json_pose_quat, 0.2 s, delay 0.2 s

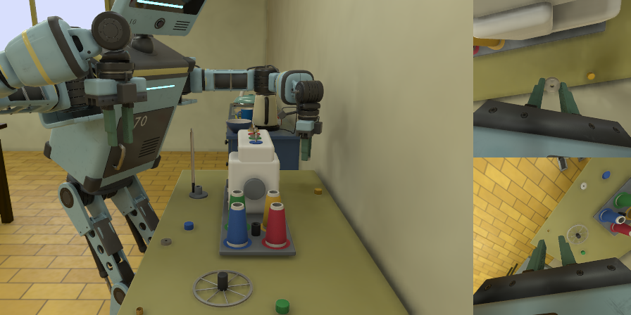R 397 -404 345, 0 -1 -100, 20 98 -1, 26. L 595 209 189, 1 0 -100, -9 100 0, 28. Base. Camera 968 -958 517, -46 85 -27, 88 48 0
{"right": {"position": [0.397, -0.404, 0.345], "rotation": [0.001, -0.100, -0.995, 0.003], "gripper": 0.026}, "left": {"position": [0.595, 0.209, 0.189], "rotation": [0.003, -0.046, 0.999, 0.000], "gripper": 0.028}, "base": [0.000, 0.000, 0.000]}

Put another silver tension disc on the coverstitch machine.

{"right": {"position": [0.398, -0.404, 0.345]}, "left": {"position": [0.548, 0.161, 0.264], "rotation": [0.000, -0.013, 1.000, 0.000], "gripper": 0.000}}
